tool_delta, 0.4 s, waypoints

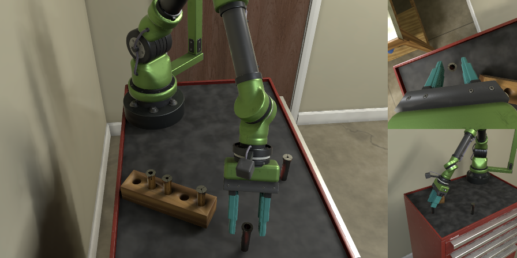R 97 581 444, -4 87 -48, -100 0 9, 43. Camera 651, 0 62 78, 100 0 0

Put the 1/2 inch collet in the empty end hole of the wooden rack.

R500500500500500500457
